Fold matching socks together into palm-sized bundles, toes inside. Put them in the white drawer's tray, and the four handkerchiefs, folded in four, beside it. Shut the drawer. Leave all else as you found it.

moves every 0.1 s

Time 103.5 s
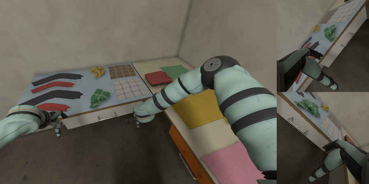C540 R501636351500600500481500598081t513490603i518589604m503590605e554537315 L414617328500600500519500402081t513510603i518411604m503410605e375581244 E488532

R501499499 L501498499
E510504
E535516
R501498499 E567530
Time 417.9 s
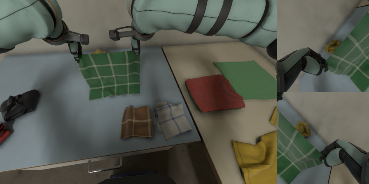C555 R499567341500600499486501599000t510542601i518543604m501546605e575525299 L448567334491600498513500401000t513461602i518455604m503458603e392542276 E495538

R499513511 L499514512500500498500
R498512511 L498512511
R499512510 L499512509501500499500
R499512509 L499512509
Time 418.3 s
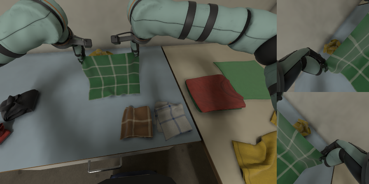C555 R498573346500600500486501599000t510542601i518543604m501546605e573530300 L447573340493600499513500401000t513461602i518455604m503458603e393548277 E495538

R499512509 L499511509501500499500
R500511509 L499511508
R499511508 L500511508
R499512507 L499511508
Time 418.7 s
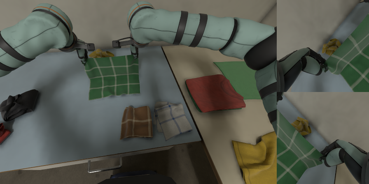C555 R497579350500600499486501599000t510542601i518543604m501546605e572534301 L446579344494600499514500401000t513461602i518456604m503458603e394553278 E495538

R500510507 L499510507501500499500
R500508506 L500509505
R500506503 L500506503
R500503501 L500502502
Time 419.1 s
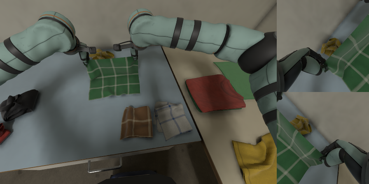C555 R497583353500600500486500599000t510542601i518543604m501546605e571538302 L446583346494600499514500401000t513461602i518456604m503458603e394556278 E495538

R500500500
hold
hold
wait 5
R501499497501500500500 L500499495501500499500
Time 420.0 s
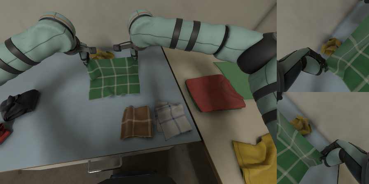C555 R497583353500600500486500599000t510542601i518543604m501546605e570538302 L446583347495600500514501401000t513461602i518456604m503458603e394556278 E495538

R501500494502500500500 L501501492502500499500
R501502490503500501500 L502502488503500500500
R502503488504500501500 L502503485504500500500
R503504488504500501500 L502504485504500500500
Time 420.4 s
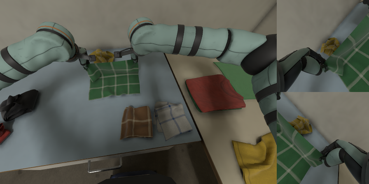C555 R497585349499600505486495599000t510542601i518543604m501546605e573539301 L446585342495600505514506401000t513461602i518455604m503458603e391558275 E495538

R503505488504500501500 L503505486504501499500
R502507488504500500500 L503506486504501499500
R502508488504501500500 L502507486504500499500
R502508487505500501500 L502508487505500500500
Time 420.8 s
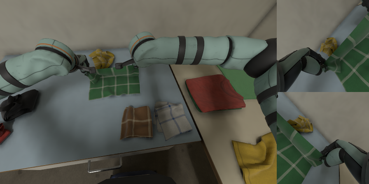C555 R498589345498599512487488598000t510542601i518543604m501546605e575540301 L447589336497599512513512402000t513461602i518455604m503458603e388561271 E495538

R502509487505500501500 L502508488505500500500
R502509488505500500500 L502508488505500499500
R502508488505500500500t507522487 L502509489505500499500
R502508489504500501500 L501509489505500500500
